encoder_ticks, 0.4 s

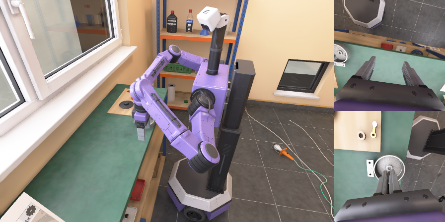R joints 116 -17 75 74 -31 -92 -1, 376 190 879, 0 0 -100, -93 -37 0, 8. L joints 116 107 97 132 1 -165 109, 287 422 971, 0 0 -100, -12 99 0, 74. Torso joints 621. Base. Camera 19 1017 1528, 22 -79 -57, -96 -28 2
3371,1857,2900,2890,1690,1006,2038,8,3364,3269,3149,3545,2060,174,3294,74,621,0,0,2048

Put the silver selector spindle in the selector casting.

3343,1843,2867,2896,1651,1052,2024,0,3363,3270,3151,3545,2060,174,3294,74,621,0,0,2048
